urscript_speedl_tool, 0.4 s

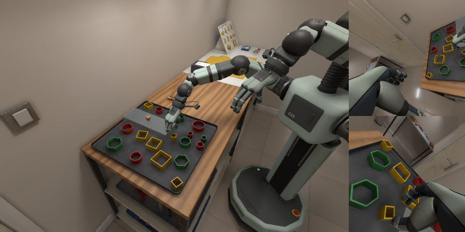R -7 619 660, 0 100 0, -65 0 -76, 36, tips 13 16 104, 20 64 105, 5 64 105, -9 34 56. L 230 323 463, 0 100 0, 94 0 35, 81, tips 13 10 103, 18 -89 104, 3 -89 105, -11 -90 102. Base. Camera 1547, 0 63 78, 100 0 0

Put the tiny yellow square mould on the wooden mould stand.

speedl(in_tool([0.003, 0.001, 0.013, 0.01, -0.01, -0.72]), a=5) # right
rq_move(142) # right
set_thumb([0.000, 0.000, 0.000]) # right
set_index([0.000, 0.000, 0.000]) # right
set_middle([0.000, 0.000, 0.000]) # right
set_ring([0.000, 0.000, 0.000]) # right
speedl(in_tool([0.001, 0.000, 0.000, 0.00, 0.00, 0.00]), a=5) # left
rq_move(0) # left
set_thumb([0.000, 0.000, 0.000]) # left
set_index([0.000, 0.000, 0.000]) # left
set_middle([0.000, 0.000, 0.000]) # left
set_ring([0.000, 0.000, 0.000]) # left
set_base([0.000, 0.000, 0.000])
